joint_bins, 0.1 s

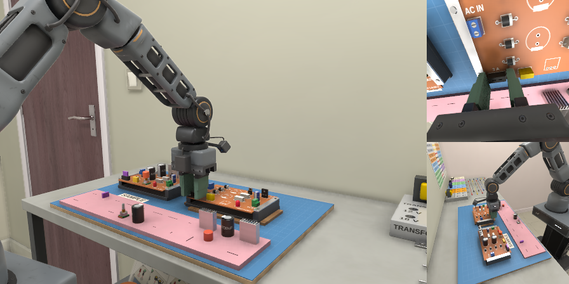R joints 14 32 99 0 49 -4, 519 -114 59, 0 0 -100, -18 -98 0, 30. Torso joints 493. Base. Camera -141 -496 306, 88 44 -17, 44 -90 -1

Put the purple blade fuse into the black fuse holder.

127 125 128 128 132 126 80 128 128 128 128
